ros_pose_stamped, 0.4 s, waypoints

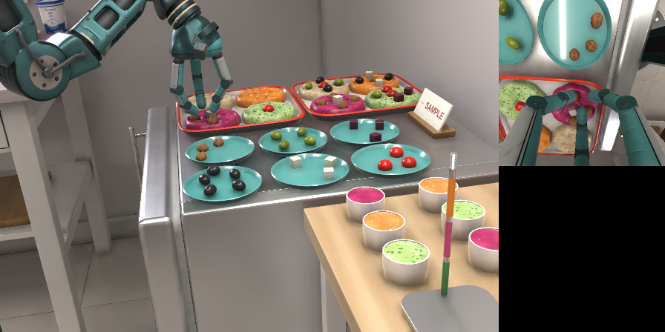R 372 257 912, 0 0 -100, -98 21 0, 25, tips 0 -21 153, 18 10 152, -18 10 152. Base. Camera 601 -752 1235, -14 90 -41, 99 11 -8
pose: {position: {x: 0.3724, y: 0.2566, z: 0.9117}, orientation: {x: -0.628, y: 0.778, z: 0.000, w: 0.002}}
gripper: {position: 0.0248}
thumb: {thumb_x: 0.0000, thumb_y: -0.0208, thumb_z: 0.1530}
index: {index_x: 0.0182, index_y: 0.0105, index_z: 0.1522}
middle: {middle_x: -0.0176, middle_y: 0.0102, middle_z: 0.1524}
base: {forward: 0.0000, left: 0.0000, turn_left: 0.000}

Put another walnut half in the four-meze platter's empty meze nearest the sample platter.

pose: {position: {x: 0.4102, y: 0.1929, z: 0.9027}, orientation: {x: -0.793, y: 0.609, z: -0.001, w: 0.001}}
gripper: {position: 0.0252}
thumb: {thumb_x: 0.0000, thumb_y: -0.0209, thumb_z: 0.1530}
index: {index_x: 0.0181, index_y: 0.0109, index_z: 0.1522}
middle: {middle_x: -0.0177, middle_y: 0.0103, middle_z: 0.1524}
